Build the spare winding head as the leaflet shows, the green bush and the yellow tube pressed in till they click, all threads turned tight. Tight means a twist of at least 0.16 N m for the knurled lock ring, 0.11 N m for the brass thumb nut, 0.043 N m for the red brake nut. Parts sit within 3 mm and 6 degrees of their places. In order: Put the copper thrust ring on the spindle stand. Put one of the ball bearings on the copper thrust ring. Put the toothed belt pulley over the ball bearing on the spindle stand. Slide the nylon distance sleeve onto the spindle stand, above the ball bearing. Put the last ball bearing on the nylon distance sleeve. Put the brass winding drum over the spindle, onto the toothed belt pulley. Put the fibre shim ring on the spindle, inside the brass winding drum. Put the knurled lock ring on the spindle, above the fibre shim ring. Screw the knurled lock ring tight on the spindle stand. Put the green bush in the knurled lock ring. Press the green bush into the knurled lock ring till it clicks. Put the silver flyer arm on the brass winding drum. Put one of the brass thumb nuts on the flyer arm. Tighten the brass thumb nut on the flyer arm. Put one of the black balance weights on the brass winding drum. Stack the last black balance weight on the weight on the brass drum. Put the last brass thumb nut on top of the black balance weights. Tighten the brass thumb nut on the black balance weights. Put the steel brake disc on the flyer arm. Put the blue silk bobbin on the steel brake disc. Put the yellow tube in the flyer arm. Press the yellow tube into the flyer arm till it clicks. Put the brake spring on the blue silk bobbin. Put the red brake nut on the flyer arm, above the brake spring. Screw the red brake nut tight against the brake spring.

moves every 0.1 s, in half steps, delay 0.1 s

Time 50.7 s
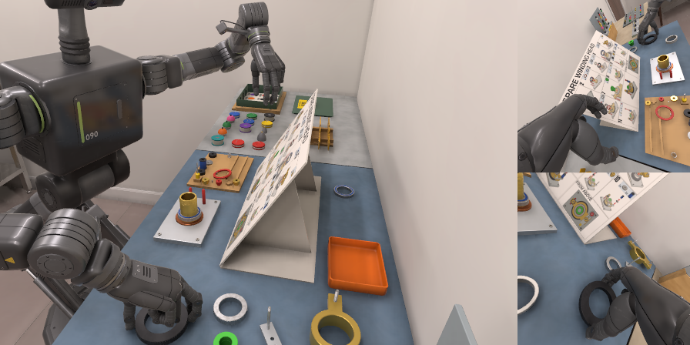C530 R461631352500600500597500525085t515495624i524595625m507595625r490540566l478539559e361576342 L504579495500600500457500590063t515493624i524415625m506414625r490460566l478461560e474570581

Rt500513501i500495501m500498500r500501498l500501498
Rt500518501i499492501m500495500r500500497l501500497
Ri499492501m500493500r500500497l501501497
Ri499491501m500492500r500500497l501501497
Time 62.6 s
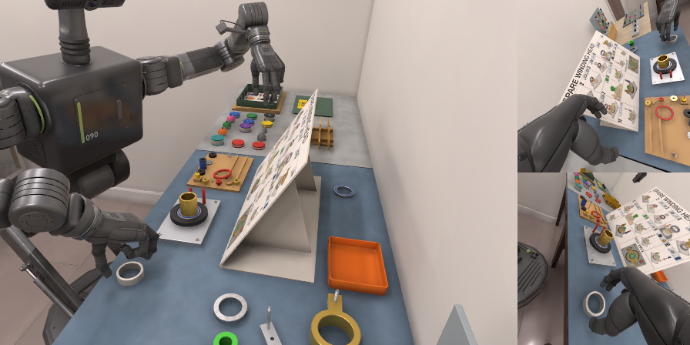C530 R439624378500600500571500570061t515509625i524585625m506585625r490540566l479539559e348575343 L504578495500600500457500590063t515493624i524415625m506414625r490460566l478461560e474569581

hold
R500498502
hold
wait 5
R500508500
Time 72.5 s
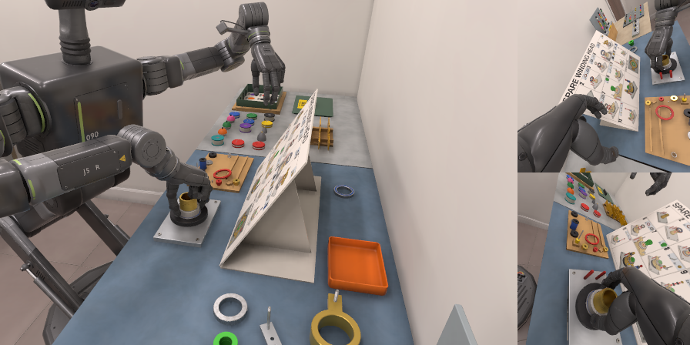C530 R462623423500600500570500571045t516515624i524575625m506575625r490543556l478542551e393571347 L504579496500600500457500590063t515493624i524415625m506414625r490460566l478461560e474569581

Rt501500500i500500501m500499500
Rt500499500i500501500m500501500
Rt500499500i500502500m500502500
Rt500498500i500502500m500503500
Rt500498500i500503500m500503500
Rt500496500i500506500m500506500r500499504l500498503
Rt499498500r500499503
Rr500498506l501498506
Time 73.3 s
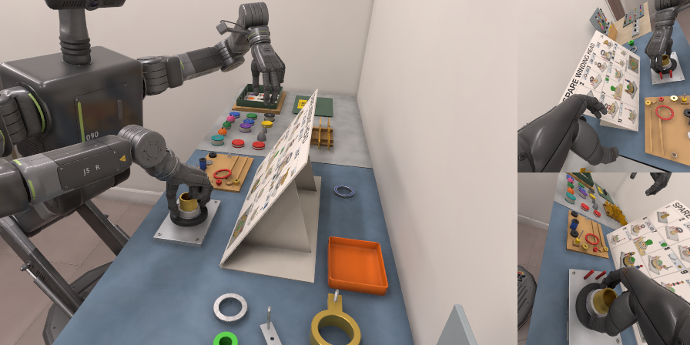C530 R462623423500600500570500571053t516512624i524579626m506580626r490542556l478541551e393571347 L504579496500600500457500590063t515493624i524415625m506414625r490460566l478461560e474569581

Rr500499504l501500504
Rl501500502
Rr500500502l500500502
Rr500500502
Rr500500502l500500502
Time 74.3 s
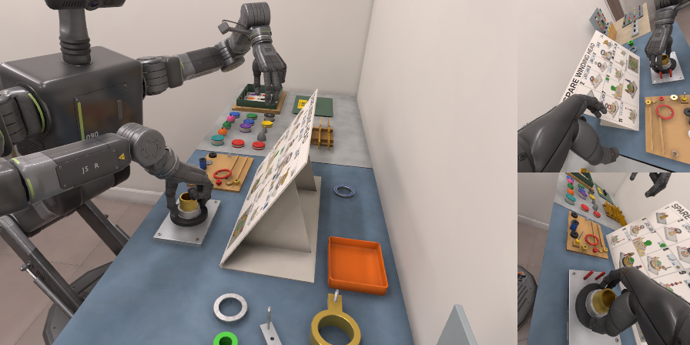C530 R461621423500600500570500571057t515511624i524582626m506583625r490541565l479539559e393570347 L506578496499600500458500591065t515493624i524413625m506413625r490460566l478461560e474569581

R495430487500506500500 L554528527498518502500
R486424466500514500500r500500501 L569542530499520504500
R477428441500522500500e438464485 L580552528501520504500
R467444419500528500500 L586558515503516504500
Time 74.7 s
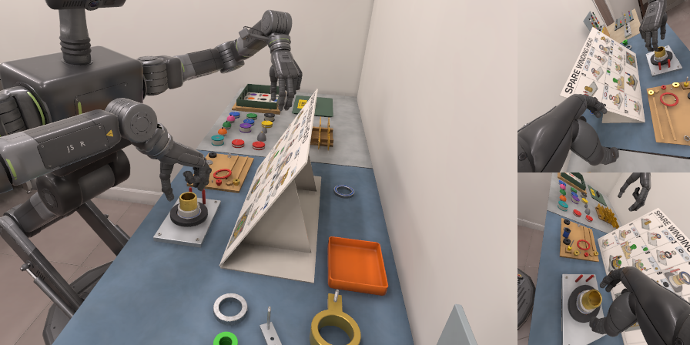C530 R460608418500600500575500566057t515511624i524582626m506583625r490541566l479539560e389565346 L518585502496600499470500595066t515494624i524413625m506413625r490460566l478461560e474571581

R462462405500530500500 L587558496503512504500
R459476400500532500500 L585558476502508502500
R461478399500532500500 L582556458502506500500
R461478399500534502500 L575554443500506500500
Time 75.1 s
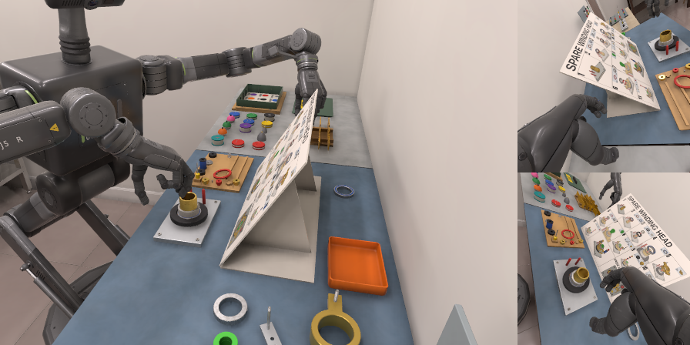C530 R452600399501600500588499548057t515511624i524582626m506583625r490541566l479539560e370563343 L536598500494600501478497598066t515494624i524413625m506413625r490460566l478461560e482574574

R461478399500534500500 L569552434498510500500
R459478402500534500500 L564550429496514501500e551514411
R462480405498532500500 L562550427496514499500e548508406
R469482418498528500500 L561548424497514496500e541510395
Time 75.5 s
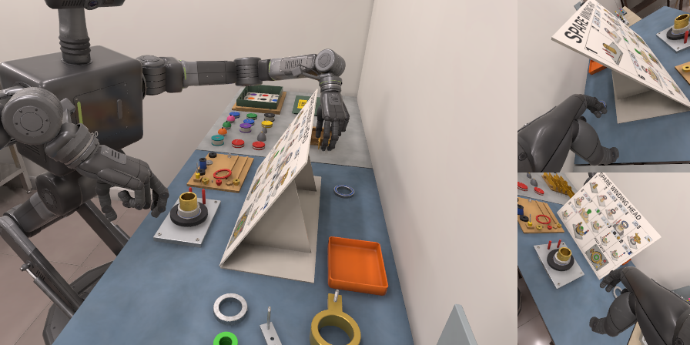C530 R445596379501600500597499526057t515511624i524582626m506583625r490541566l479539560e352566343 L551609486492600500486499599066t515494624i524413625m506413625r490460566l478461560e492577557

R474486436500522500500 L559548422497512496500
R481490455500516500500 L550546418497508494500
R486494470500510502500 L538542418499502492500
R493494485498506500500 L517530428500492490500
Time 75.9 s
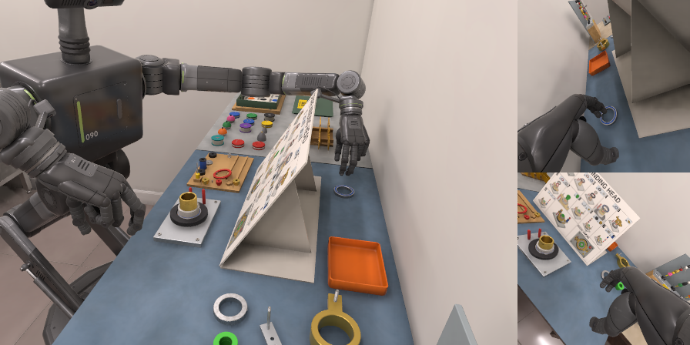C530 R440594366500600500599500511057t515511624i524582626m506583625r490541566l479539560e343567345 L562620470494600499493501600066t515494624i524413625m506413625r490460566l478461560e500580534

R495496497 L497518442502486491500
L489506461501486492500
L489502476499488494500
L496500489
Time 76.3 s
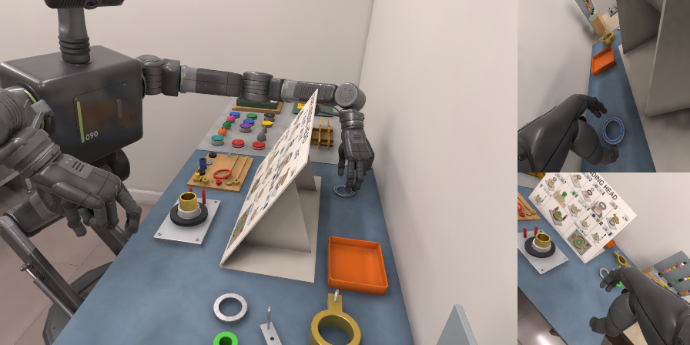C530 R439594365500600500600500510057t515511624i524582626m506583625r490541566l479539560e342567345 L562624459499600500485500599066t515494624i524413625m506413625r490460566l478461560e500582528

hold
hold
hold
hold
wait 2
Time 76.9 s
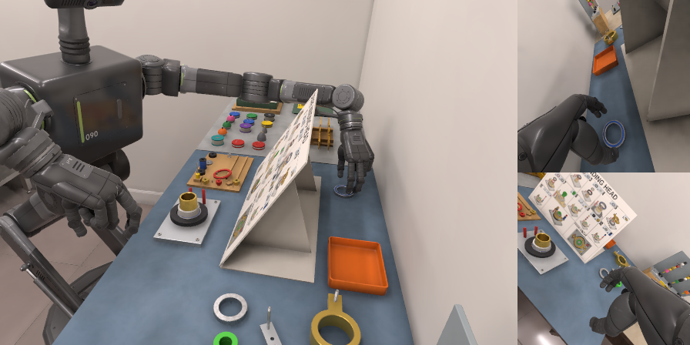C530 R439594365500600500600500510057t515511624i524582626m506583625r490541566l479539560e342567345 L562624458500600499483501599066t515494624i524413625m506413625r490460566l478461560e500583529

R501498504
hold
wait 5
L497508505
L497520507
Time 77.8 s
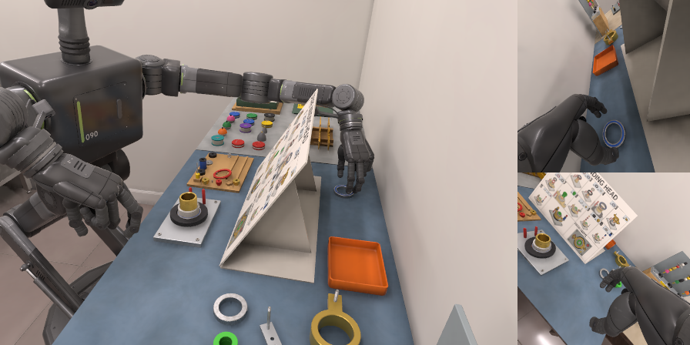C530 R439594365500600500600500510057t515511624i524582626m506583625r490541566l479539560e342567345 L562624458500600499483501599066t515494624i524413625m506413625r490460566l478461560e500583529

L497528507
L498526502498500498500
L498520502
L498514502e500502502
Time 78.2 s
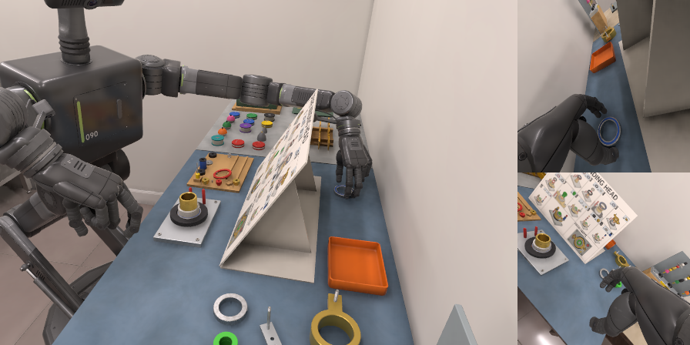C530 R439594365500600500600500510057t515511624i524582626m506583625r490541566l479539560e342567345 L562629458500600499484501599066t515494624i524413625m506413625r490460566l478461560e500585530

hold
hold
hold
Lt500496500i500503500m500503500
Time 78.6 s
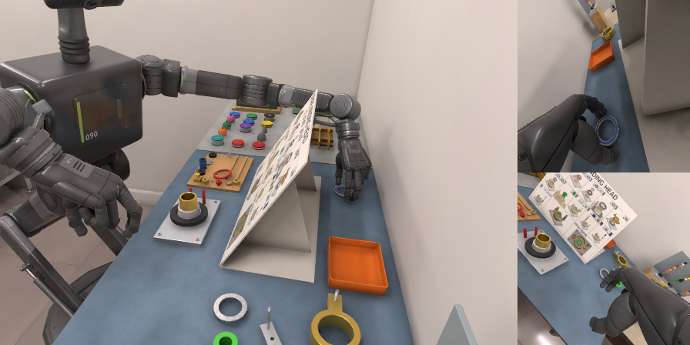C530 R439594365500600500600500510057t515511624i524582626m506583625r490541566l479539560e342567345 L562631458500600499483501599067t515494624i524413625m506413625r490460566l478461560e500585530

Lt500494500i500505500m500505500
Lt500494500m500505500
Lt500494500i500505500m500505500
Lt500494500i500505500m500505500
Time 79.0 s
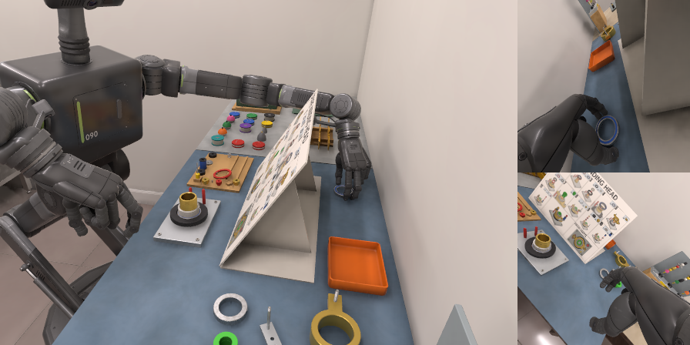C530 R439594365500600500600500510057t515511624i524582626m506583625r490541566l479539560e342567345 L562631459500600499483501599061t515493624i524417625m506417625r490460566l478461560e500585530

Lt500494500i500505500m500505500
Lt500493500i500505500m500505500
Li500505500m500505500
Li500505500m500505500
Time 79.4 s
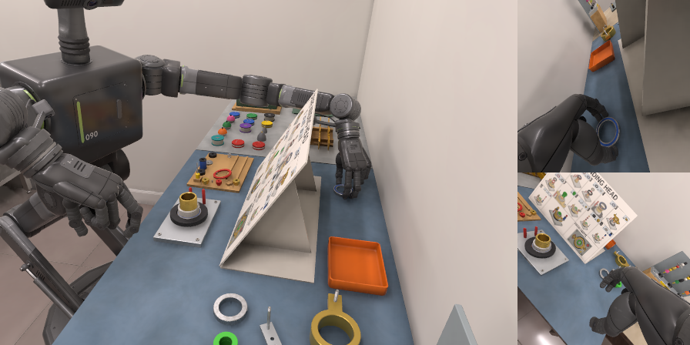C530 R439594365500600500600500510057t515511624i524582626m506583625r490541566l479539560e342567345 L562631459500600499483501599053t515491624i524424626m506423625r490460566l478461560e500585530

L498504500t500498501i500501500m500501500
Lt500493500i499502499m500502499r500500499l501500499
Lt500488500i499503499m500503499r500500497l501500497
L498504502
Lr500500497l501500497
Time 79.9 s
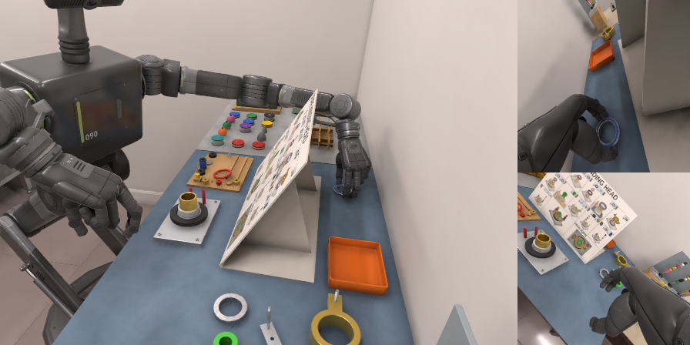C530 R439594365500600500600500510057t515511624i524582626m506583625r490541566l479539560e342567345 L562631459501600499483501599051t515491624i524425625m506424625r490460564l479461558e500585530

Lt501489499i500504500r500500497l501499497
Lm500504499
Lr500500497l500500498
Ll500500498
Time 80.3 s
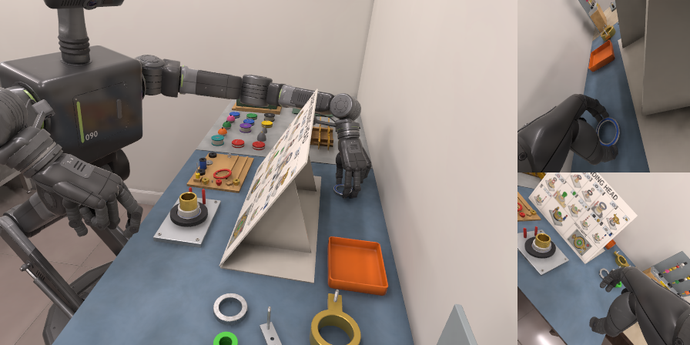C530 R439594365500600500600500510057t515511624i524582626m506583625r490541566l479539560e343567345 L562631459500600499483501599050t515490624i524425626m506425625r490460560l479460554e500585530

L498500500r500499497l500500498
L498496500
L496490503
L496482509500504500500r499499499l500499499
R496496503 L495478519500508500500
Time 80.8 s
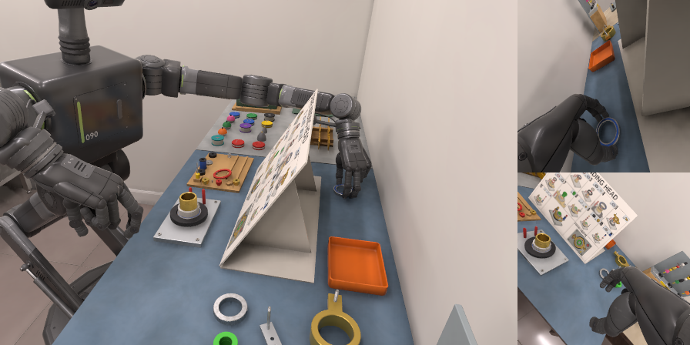C530 R440594365500600500600500510057t515511624i524582626m506583625r490541566l479539560e342567345 L562630459500600499484501599050t515490624i524425626m506424625r490459557l479460552e500585530

L493482528498512500500
L490486536498516500500i499505499r500499499l500499499
L490488543500520500500
L487490551500522500500
